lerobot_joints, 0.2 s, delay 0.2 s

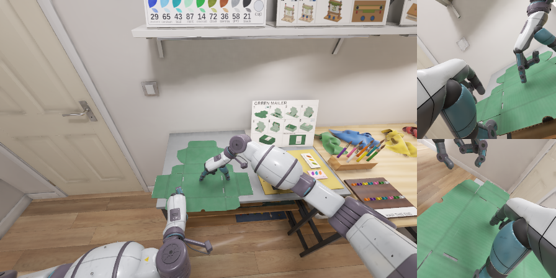R joints 49 35 -49 96 77 -72 -48, 596 -71 831, -5 0 -100, 4 100 0, 85, tips 22 -14 152, 22 130 153, 9 54 93. L joints 37 44 -82 135 -40 -96 88, 447 91 884, 52 9 -85, -84 -13 -53, 39, tips 22 -17 145, 22 -99 146, 8 -54 93. Torso joints 539. Base. Camera 150 -7 1523, 74 -6 -67, -8 -100 0
{"right_j1.pos": 48.5, "right_j2.pos": 35.4, "right_j3.pos": -48.6, "right_j4.pos": 96.5, "right_j5.pos": 77.0, "right_j6.pos": -71.7, "right_j7.pos": -47.8, "right_grip.pos": 72, "right_thumb_x.pos": 22.0, "right_thumb_y.pos": -13.6, "right_thumb_z.pos": 151.6, "right_index_x.pos": 21.8, "right_index_y.pos": 129.8, "right_index_z.pos": 152.6, "right_middle_x.pos": 8.5, "right_middle_y.pos": 54.2, "right_middle_z.pos": 93.1, "left_j1.pos": 37.0, "left_j2.pos": 43.9, "left_j3.pos": -82.2, "left_j4.pos": 135.3, "left_j5.pos": -40.4, "left_j6.pos": -95.8, "left_j7.pos": 88.1, "left_grip.pos": 33, "left_thumb_x.pos": 22.3, "left_thumb_y.pos": -17.2, "left_thumb_z.pos": 144.9, "left_index_x.pos": 22.0, "left_index_y.pos": -99.0, "left_index_z.pos": 146.4, "left_middle_x.pos": 8.4, "left_middle_y.pos": -54.0, "left_middle_z.pos": 93.2, "t1.pos": 538.9, "forward.pos": 0.0, "left.pos": 0.0, "turn_left.pos": 0.0}

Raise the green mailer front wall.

{"right_j1.pos": 48.0, "right_j2.pos": 34.8, "right_j3.pos": -48.8, "right_j4.pos": 93.7, "right_j5.pos": 76.7, "right_j6.pos": -70.7, "right_j7.pos": -49.8, "right_grip.pos": 72, "right_thumb_x.pos": 21.4, "right_thumb_y.pos": -13.4, "right_thumb_z.pos": 151.6, "right_index_x.pos": 21.9, "right_index_y.pos": 129.9, "right_index_z.pos": 152.6, "right_middle_x.pos": 8.6, "right_middle_y.pos": 54.1, "right_middle_z.pos": 93.5, "left_j1.pos": 37.0, "left_j2.pos": 43.9, "left_j3.pos": -82.2, "left_j4.pos": 135.2, "left_j5.pos": -40.2, "left_j6.pos": -95.7, "left_j7.pos": 88.1, "left_grip.pos": 33, "left_thumb_x.pos": 22.2, "left_thumb_y.pos": -17.1, "left_thumb_z.pos": 144.8, "left_index_x.pos": 22.4, "left_index_y.pos": -99.1, "left_index_z.pos": 146.8, "left_middle_x.pos": 8.5, "left_middle_y.pos": -54.0, "left_middle_z.pos": 93.4, "t1.pos": 538.8, "forward.pos": 0.0, "left.pos": 0.0, "turn_left.pos": 0.0}
